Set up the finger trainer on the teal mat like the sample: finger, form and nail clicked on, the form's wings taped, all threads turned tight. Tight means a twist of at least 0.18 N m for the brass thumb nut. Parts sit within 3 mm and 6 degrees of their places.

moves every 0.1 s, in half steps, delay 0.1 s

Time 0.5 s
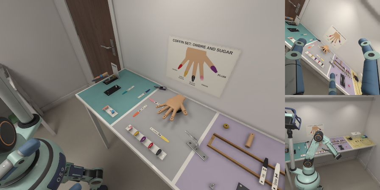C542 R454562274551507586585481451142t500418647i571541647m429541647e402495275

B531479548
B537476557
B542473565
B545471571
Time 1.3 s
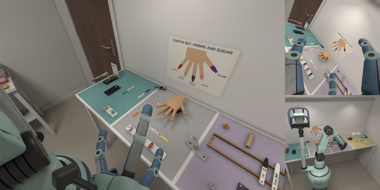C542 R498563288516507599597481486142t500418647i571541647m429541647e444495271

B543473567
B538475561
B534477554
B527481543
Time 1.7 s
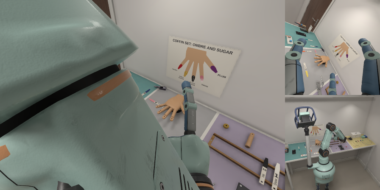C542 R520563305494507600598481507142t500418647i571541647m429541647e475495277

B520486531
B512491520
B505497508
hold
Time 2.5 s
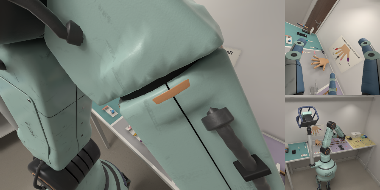C542 R525563311487507599597481514142t500418647i571541647m429541647e482495280

R498512500e500512500
R498528500e500530502
R498542498e499544504
R498548498e502548502
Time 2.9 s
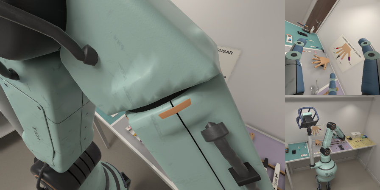C542 R525569311487507599597481514142t500418647i571541647m429541647e483501281

R500548500e503546503
R502542502e502542502
R502536500e499538504
R502530500e495536505
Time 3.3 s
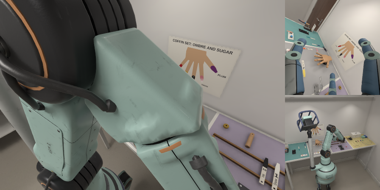C542 R525577311487507599597481514142t500418647i571541647m429541647e483509281

R502516500e490526506
hold
hold
hold
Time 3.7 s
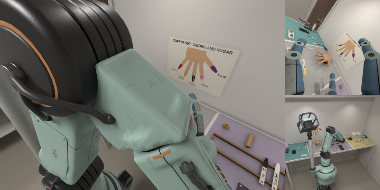C542 R525580311487507599597481514142t500418647i571541647m429541647e482514282

hold
R510508508492500488500t500502500i498499500m502499500
R525514518486498472500t500512500i490494500m510494500
R537522526478496460500i490494500m510494500
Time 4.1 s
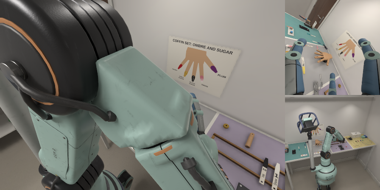C542 R528582313488513598595472516140t500422647i567539647m433539647e481514283

R548528533472496451500t500510499i491495499m509495499
R552528536469492444500t500507499i491495499m509495499
R552530536465488443500t500506500i490495500m510495500
R550530531465486445500t500506500i489494500m511494500
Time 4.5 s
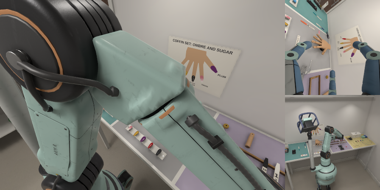C542 R538588319491536593579446529115t500433646i556532646m444532646e479513286

R547530529464482447500t500506500i489494500m511494500
R540530523464478449500t500507500i490494500m510494500
R535530518464476449500t500508500i490494500m510494500
R528530510464474451500t500508500i490494500m510494500
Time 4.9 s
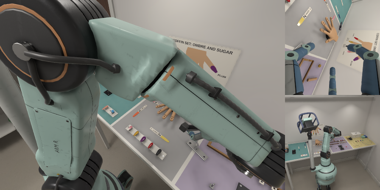C542 R549596325499565576543431559088t500442646i543525647m457525647e475512291

R523530505461470455500t500509500i490494500m510494500
R518530500460468457500t500509500i490494500m510494500
R513530495460466459500t500511500i490494500m510494500
R505530489459464464500t500512500i490494500m510494500
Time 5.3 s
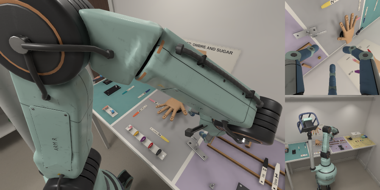C542 R553603325507583555504445583063t500454646i531518647m469518647e471511293

R499530484456462466500t500512500i490494500m510494500
R496530479456460468500t500512500i496497500m504497500
R493532474457460472500t500512500i496497500m504497500
R493530474458462479500t500506500i499499500m501499500
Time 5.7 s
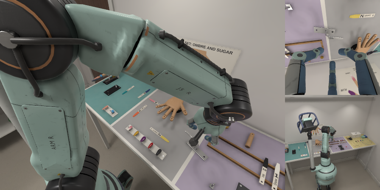C542 R553610320515594532471474592042t500467647i523513647m477513647e468510294

R494526478459464483500t500509497i484491494m516491494
R495520485466472486500t500504500i498500500m502500500
R496514489477482491500t500511496i487493494m513493494
R497508493489490495500t500522490i477487484m523487484
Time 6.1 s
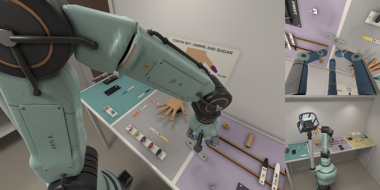C542 R552615315522597510448503585024t500476645i515509645m485509645e465510294

Rt500499501i506503502m494503502
hold
hold
Ri507505503m493505503
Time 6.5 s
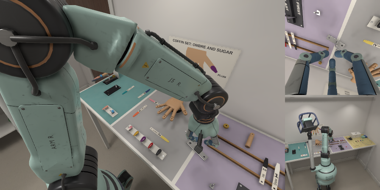C542 R552616315523597507446506584024t500479645i517509645m483509645e465510294

hold
hold
hold
R503512505499500506500t500502500i497498499m503498499
R506526510495502513500t500508497i489494495m511494495
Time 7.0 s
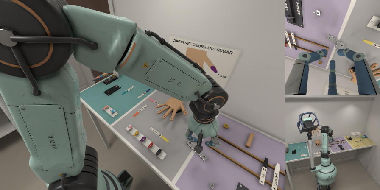C542 R552617315521597507446506584031t500476646i520512647m480512647e466510295

R512534513494502517500t500502499i496498498m504498498
R513538515494500519500t500509497i489493495m511493495
R511538515494500519500t500499501i500500501m499500501
R511538515494502519500t500507497i492495496m508495496
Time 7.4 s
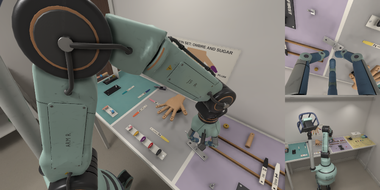C542 R554624318509600503446503584013t500483644i512507643m488507643e475513298

R508540510497502514500t500498501i502501502m498501502
R505540507498500508500t500497503i506504504m494504504
R502540502
R500542500t500497502
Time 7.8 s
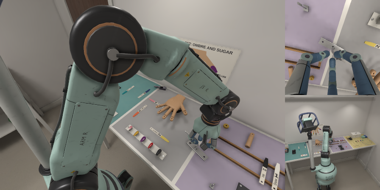C542 R555634320500600500446500584020t500481647i515509646m485509646e488519302

R500538500500500500500
R500530500
R500518500i501500500
R500506500
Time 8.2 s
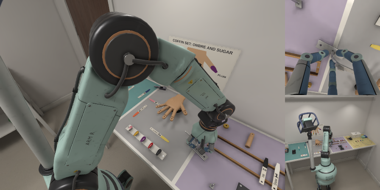C542 R555640320500600500446500584024t500480647i517510647m483510647e491521303

hold
hold
Rt500508501i494497501m505497501
Rt500507501i494496500m506496500
Rt500509500i493496499m507496499
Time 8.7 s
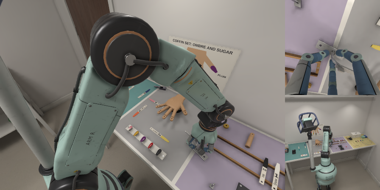C542 R555640320500600500446500584016t500485648i514508648m486508648e491521303

Rt500507499i491495497m509495497
Ri492495497m508495497
hold
Rt500504498i492496496m509495496
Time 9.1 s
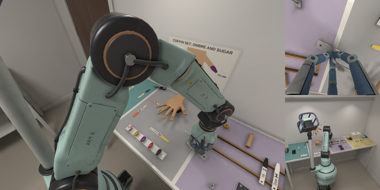C542 R555640320500600500446500584003t500490648i508504646m492505646e491521303

Rt500506497i490495495m510494495
Rt500508496i489495494m511494494
Rt500509495i488495493m512494493
Rt500511495i487496493
Rt500512494
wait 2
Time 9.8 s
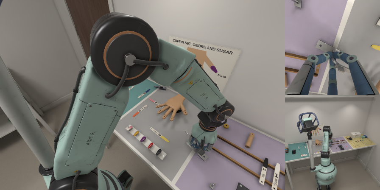C542 R555640320500600500446500584002t500492647i507505646m492505646e491521303

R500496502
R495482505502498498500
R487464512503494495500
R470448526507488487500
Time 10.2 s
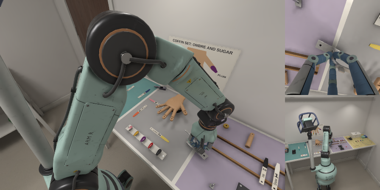C542 R554638320501600501445500584002t500492647i507505646m492505647e490520302

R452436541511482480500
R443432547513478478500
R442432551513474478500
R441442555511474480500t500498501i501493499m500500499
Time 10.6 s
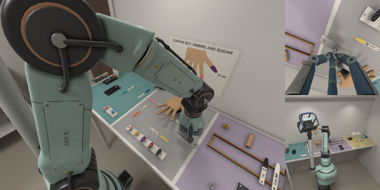C542 R543622331517598511432503573000t500494646i503508645m496502644e467511297

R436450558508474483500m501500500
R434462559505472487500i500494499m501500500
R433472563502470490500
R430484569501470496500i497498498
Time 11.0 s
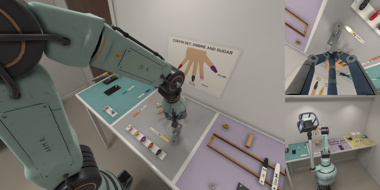C542 R528613345525595519419510557000t500490648i507504646m494503645e453508289

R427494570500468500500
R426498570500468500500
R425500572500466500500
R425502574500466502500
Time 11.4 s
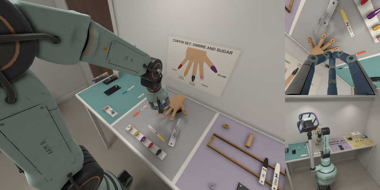C542 R514612358522595524409511539000t500490648i507504646m494503645e453507286

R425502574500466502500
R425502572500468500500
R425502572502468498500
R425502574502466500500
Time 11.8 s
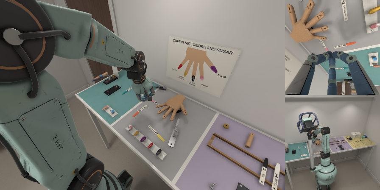C542 R497612374516595528402513515000t500490648i507504646m494503645e456508288

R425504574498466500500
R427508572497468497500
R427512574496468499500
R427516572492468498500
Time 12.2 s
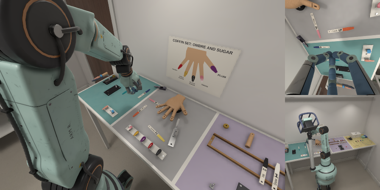C542 R480613391511595529402515490000t500490648i507504646m494503645e460509297

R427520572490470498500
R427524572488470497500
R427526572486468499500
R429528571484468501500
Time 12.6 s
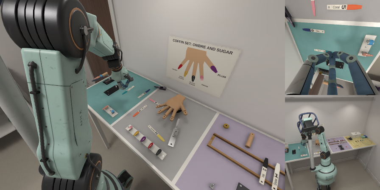C542 R464618406507597523407515466000t500490648i507504646m494503645e460514313

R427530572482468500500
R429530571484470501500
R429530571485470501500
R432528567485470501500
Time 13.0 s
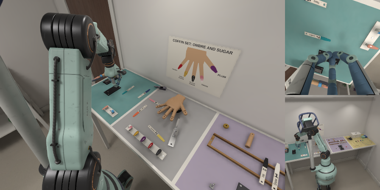C542 R448624422503599510418508443000t500490648i507504646m494503645e455524334

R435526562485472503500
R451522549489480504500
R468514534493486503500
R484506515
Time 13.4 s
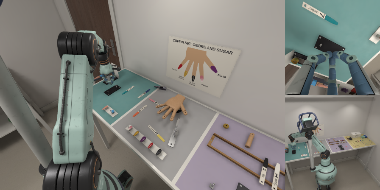C542 R435629433500600500430501429000t500490648i507504646m494503645e448538351

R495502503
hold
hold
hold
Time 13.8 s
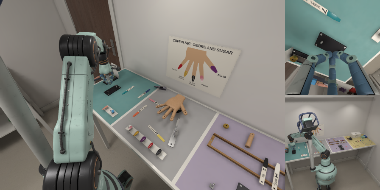C542 R434630435500600500431500427000t500490648i507504646m494503645e447541353

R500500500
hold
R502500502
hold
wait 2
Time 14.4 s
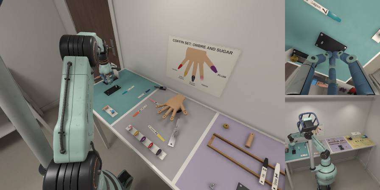C542 R434630435500600500431500427000t500490648i507504646m494503645e447541353

R503484495502504500500t500489499i511507501m489507501
R513468486504510499500t500486499i514508501m485509501
R534466464510526500500t500487499i513508501
R553472444516544499500m492505501
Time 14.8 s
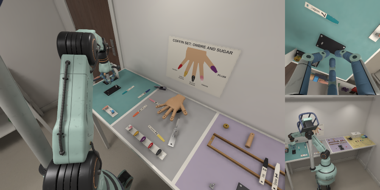C542 R436626433500600503427502432022t500480647i516509646m484508646e448538350

R564472430518552500500
R569470427520556502500
R569472427521558505500
R569472427521558509500
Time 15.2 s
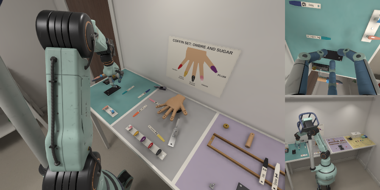C542 R453619416503598519404508473032t500476646i521512647m479512647e457519326

R571474425518558510500
R571476425516558510500
R569480427514556509500
R571484427512558511500
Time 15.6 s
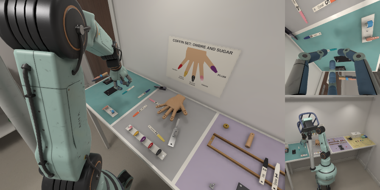C542 R468613400506595531402501517032t500476646i521512647m479512647e460511305

R573490426508558512500
R571494427506558511500
R571496427504558511500
R571500427501558513500
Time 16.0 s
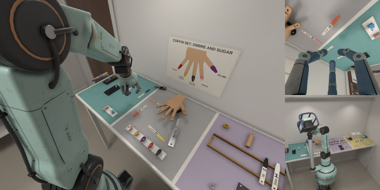C542 R483612386511594533416491554032t500476646i521512647m479512647e459509294

R573504428499558512500
R573508428499558512500
R573512430497558512500
R573516430497558514500
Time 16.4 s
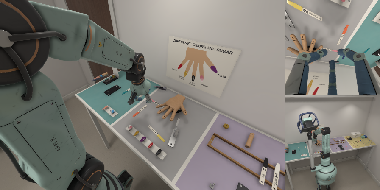C542 R501613368515595527454482587032t500476646i521512647m479512647e455508286

R573520430497558514500
R571524429495558513500
R571526429495558511500
R573526430496558509500
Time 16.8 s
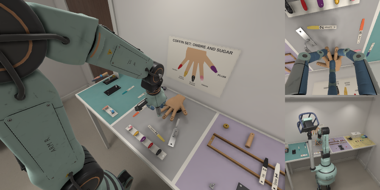C542 R516618352514597519498481598032t500476646i521512647m479512647e456508290

R570524433494556509500
R565522438494552509500
R551518454495540505500
R535514469498528502500
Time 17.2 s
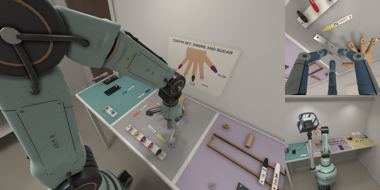C542 R529622339513598512533484593032t500476646i521512647m479512647e460509294

R516506485498514500500
R503502495
hold
hold
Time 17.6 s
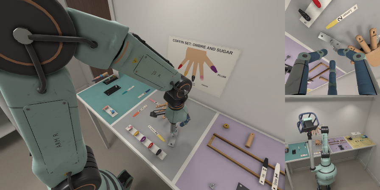C542 R532624336514599509542485590032t500476646i521512647m479512647e463510295

R502508502497500505500t500504500i496498500m503498500
R502514502493502513500t500505498i493496497m507496497
R502520502490502516500t500503500i497498500m503499500
R502524502488502516500t500506498i492495496m509495496
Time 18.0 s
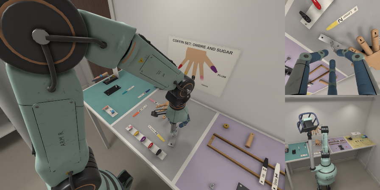C542 R532626336508600506543491590024t500480645i517510646m483509646e466511297

R502526502491502512500t500500501i501501501m499501501
R500532502494502507500t500505498i492496497m508496497
R498538500497502503500t500498501i504502502m496502502
R500542500
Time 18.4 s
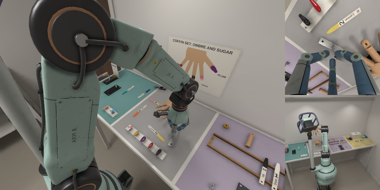C542 R532632336500600500545500589015t500483645i513508645m488507644e474514302

R500540500t500497502m494503502
R500532500m497502501
R500518500
hold
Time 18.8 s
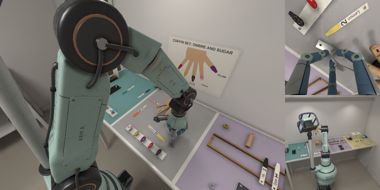C542 R532640336500600500545500589024t500480647i517510646m483510646e479516305

hold
hold
Rt500507501i494497500m506497500
hold
Rt500508500i494497500m506496500
